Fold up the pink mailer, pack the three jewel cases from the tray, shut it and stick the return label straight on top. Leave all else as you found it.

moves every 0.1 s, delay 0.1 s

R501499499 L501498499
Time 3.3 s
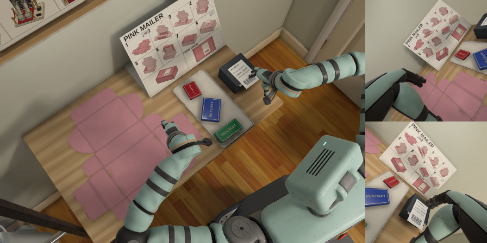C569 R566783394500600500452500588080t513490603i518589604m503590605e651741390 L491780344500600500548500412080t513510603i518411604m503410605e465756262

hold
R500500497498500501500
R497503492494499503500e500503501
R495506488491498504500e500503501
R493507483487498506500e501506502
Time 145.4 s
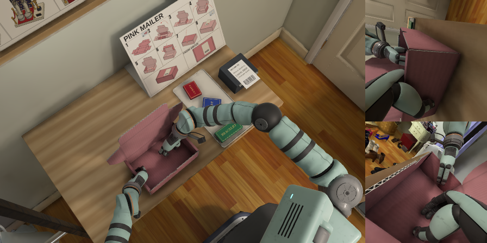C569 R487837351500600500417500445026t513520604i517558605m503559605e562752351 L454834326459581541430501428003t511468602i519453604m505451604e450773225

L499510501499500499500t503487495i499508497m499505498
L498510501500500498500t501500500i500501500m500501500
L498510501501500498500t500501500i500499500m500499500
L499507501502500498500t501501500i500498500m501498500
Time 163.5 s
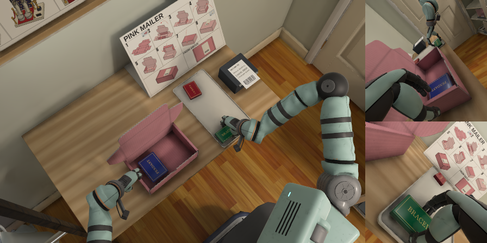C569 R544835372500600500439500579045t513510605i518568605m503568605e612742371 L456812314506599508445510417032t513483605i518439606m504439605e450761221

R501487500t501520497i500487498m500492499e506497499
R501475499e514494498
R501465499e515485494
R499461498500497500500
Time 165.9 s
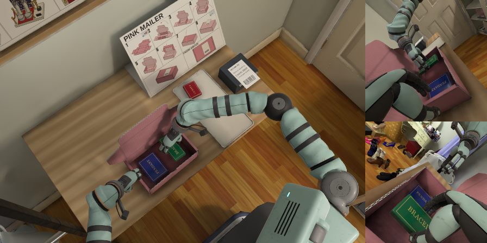C569 R488826350500600499422500438045t513510605i518567605m503568606e577765365 L456812314506599508445510417032t513483605i518439606m504439605e450761221

R501524498
R502514499
R502506500
hold
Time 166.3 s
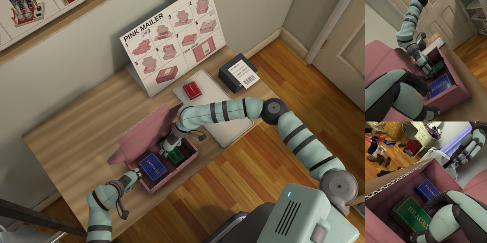C569 R488836350500600500422500438045t513510605i518567605m503568606e575772364 L456812314506599508445510417032t513483605i518439606m504439605e450761221

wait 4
R502498500
hold
hold
Rt501515498i499490499m501494499
Rt500505500i500497500m500498500
Rt500499500i500501500m500501500
Rt500499500i500501500m500501500
Rt500499500i500502500m500502500
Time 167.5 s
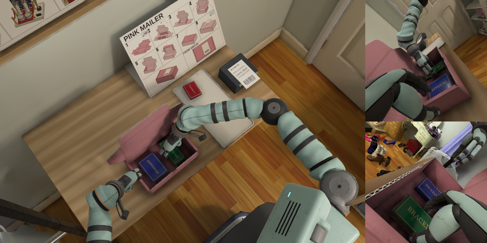C569 R488836350500600500422500438048t513508605i518569605m503569606e575772364 L456812314506599508445510417032t513483605i518439606m504439605e450761221

Rt500498500i500502500m500503500
R502498499t500495500i500506500m500506500
Rt500490500i500511500m500511500
R502498500t500486500i500515500m500514500
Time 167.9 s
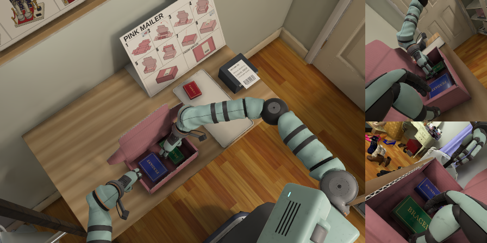C569 R488836350500600500422500438056t513505605i518573605m503573606e575772364 L456812314506599508445510417032t513483605i518439606m504439605e450761221

Rt500487498i500512499m500513499
Rt500492498i500507498
Rt500497499
hold
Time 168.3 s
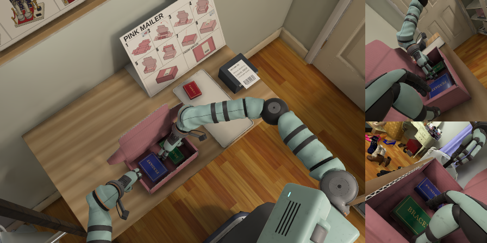C569 R488835350500600500422500438080t513491603i518585606m503588605e575772364 L456812314506599508445510417032t513483605i518439606m504439605e450761221

hold
R502495500
R502477500
R503458501
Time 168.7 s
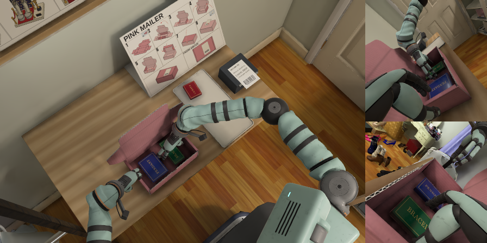C569 R488834350500600500422500438080t513490603i518585606m503588605e575772364 L456812314506599508445510417032t513483605i518439606m504439605e450761221

R505453502500501500500e505471502
R507457504500504500500
R512470509500511500500
R518482514500517500500
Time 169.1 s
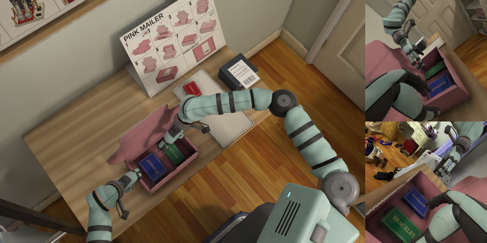C569 R490815352500600500418500442080t513490603i518585606m503588605e579760366 L456812314506599508445510417032t513483605i518439606m504439605e450761221

R522491518500522500500
R524496519499525500500
R525498520499525500500e523473501
R525498520500525500500
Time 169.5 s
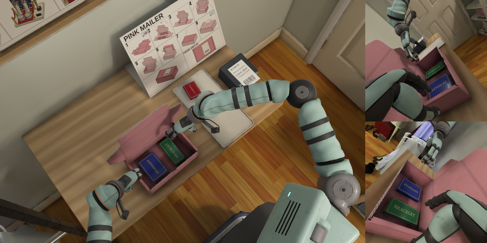C569 R499812360500600500403499474080t513490603i518585606m503588605e591749369 L456812314506599508445510417032t513483605i518439606m504439605e450761221

R525498520500526499500
R525498520500526499500
R525498520500526500500e507475490
R524499521500526500500e507485494
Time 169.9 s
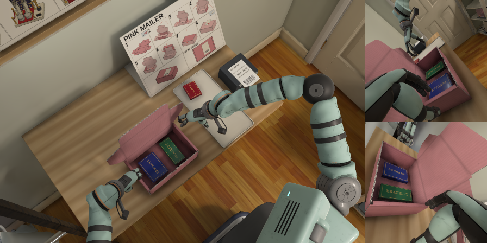C569 R510812370500600500401500514080t513490603i518585606m503588605e598735366 L456812314506599508445510417032t513483605i518439606m504439605e450761221

R520501523500525499500e509496500
R515502526501524499500e507508506
R509504530501523499500e500509505
R504507534501522500500
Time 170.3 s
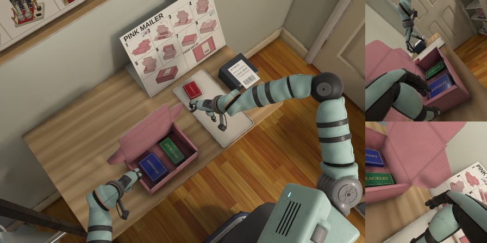C569 R518813381500600500413500550080t513490603i518585606m503588605e603732365 L456812314506599508445510417032t513483605i518439606m504439605e450761221

R497510537501520500500
R491510540500518500500
R488512543500517500500e475527505
R486513544501517500500e474533505 Le500502502
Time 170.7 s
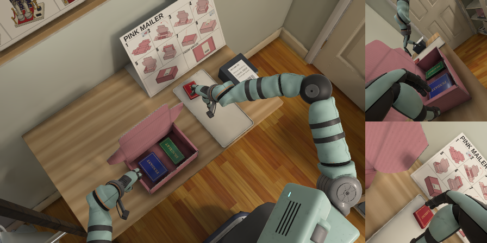C569 R516818398500600499432501573080t513490603i518585606m503588605e597736366 L456812314506599508445510417032t513483605i518439606m504439605e450761221

R486513545501518500500e470535501
R487512541501517501500e468534497
R492508523501510501500
R498501507
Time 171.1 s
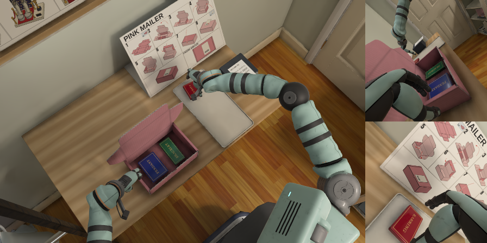C569 R510824417500600499452501588080t513490603i518585606m503588605e585750367 L456812314506600508445510417032t513483605i518439606m504439605e450761221

R501498500
hold
hold
hold
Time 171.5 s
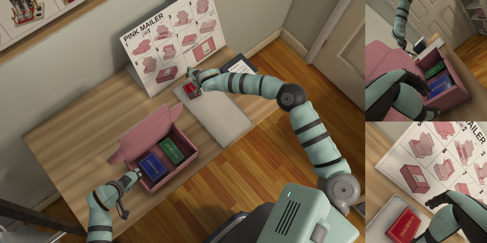C569 R509824417500600500453500588080t513490603i518585606m503588605e584752367 L456812314506599508445510417032t513483605i518439606m504439605e450761220

R500500499
hold
hold
hold
R502509498500499500500t500501500i500503499
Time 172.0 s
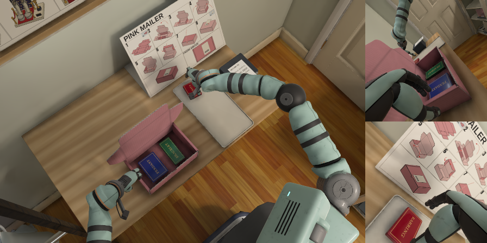C569 R509824417500600500453500588080t513490603i518585606m503588605e583752367 L456812314506599508445510417032t513483605i518439606m504439605e450761220

R502519498
R501519499500499500500
R501515500
R502512499
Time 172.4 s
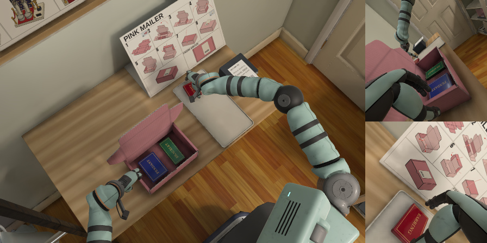C569 R509831417500600500451500587080t513491603i518585605m503588605e582756367 L456812314506599508445510417032t513483605i518439606m504439605e450761221

R502509498
R502504499
hold
R501499499
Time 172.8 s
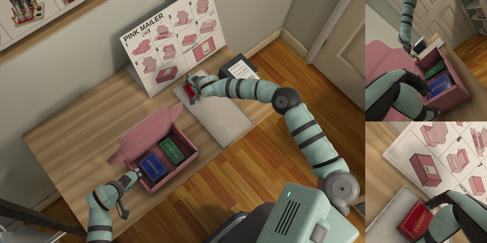C569 R509835417500600500451500587080t513491603i518586605m503588605e582759367 L456812314506599508445510417032t513483605i518439606m504439605e450761220

hold
Rt500507501i500499500m500496500
Rt500509501i500497500m500494500
Rt500508501i500497500
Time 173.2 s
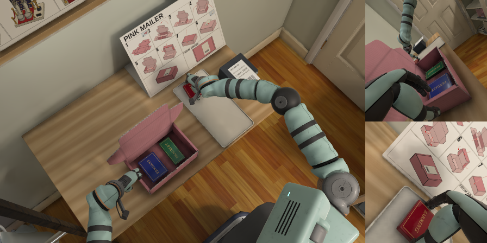C569 R509836417500600500451500587078t513494604i518584606m503586605e582759367 L456812314506599508445510417032t513483605i518439606m504439605e450761220

Rt500506500i500500499m500494500
Rt500501500i500506498m500494500
Rm500494500
Rt500502500m500499500
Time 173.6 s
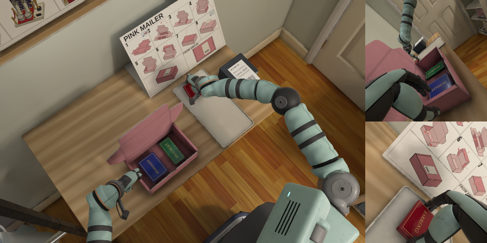C569 R509836417500600500451500587069t513499604i517582606m503579605e582759367 L456812314506599508445510417032t513483605i518439606m504439605e450761220

Rt500511501i500501500m500498500
Rt500519500i500495501m500496500
Rt500522499i500491501m500493500
R502496499t500519499i500490502m500490500
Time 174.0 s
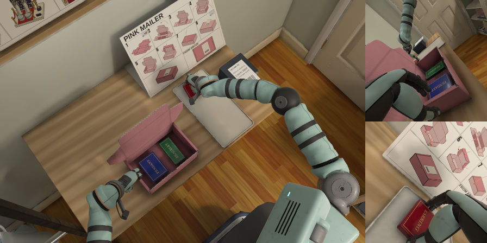C569 R509836417500600500451500587066t513503605i517582606m503581605e582759367 L456812314506599508445510417032t513483605i518439606m504439605e450761220

R502486499t500519499i500490502m500488500
R502475499
R502464497500499500500e504482499
R504460492500497500500e508475498
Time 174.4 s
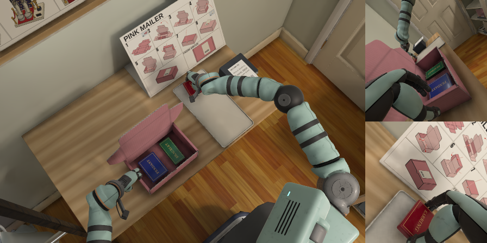C569 R509828417500600500451500587065t513503605i517581607m503580605e583756367 L456812314506599508445510417032t513483605i518439606m504439605e450761220

R508468478500491500500
R513479464500484500500
R516487456500480500500
R517491452499479499500
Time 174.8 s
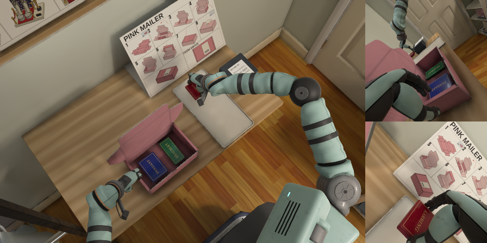C569 R513816406500600501437499577065t513503605i517581607m503580605e592743367 L456812314506599508445510417032t513483605i518439606m504439605e450761220

R514492451499478499500
R509493452499477500500
R501494455499476500500e507497500
R492496457499476499500
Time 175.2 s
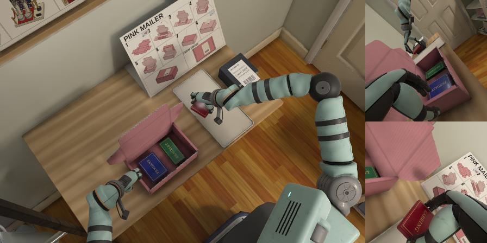C569 R517813385500600501414499552065t513503605i517581607m503580605e604737368 L456812314506599508445510417032t513483605i518439606m504439605e450761221

R482497459499475499500
R474498461499475500500
R468499463499475500500
R464499464499474500500
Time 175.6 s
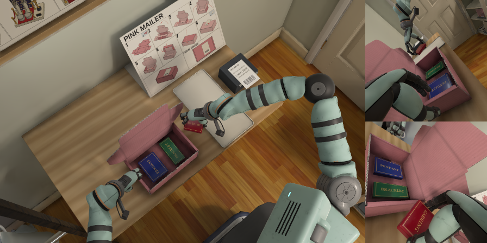C569 R508812368501600501401500516065t513503605i517581607m503580605e600738368 L456812314506600508445510417032t513483605i518439606m504439605e450761221

R462499465499474500500
R462499465499474501500
R462499465499474501500
R463500465500475501500e457529484
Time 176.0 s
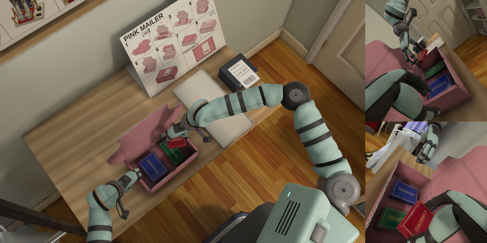C569 R490812352501600501403501476065t513503605i517581607m503580605e585749367 L456812314506600508445510417032t513483605i518439606m504439605e450761221

R464501466500475501500
R466503468500477501500
R474515475500483501500
R483527483500490501500t499520499m501490500
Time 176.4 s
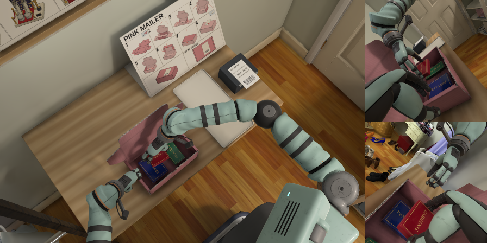C569 R474814338501600500418501443065t513503605i517581607m503580605e566761357 L456812314506599508445510417032t513483605i518439606m504439605e450761221

R492533491500495501500
R498533496
R500525499
R501515499
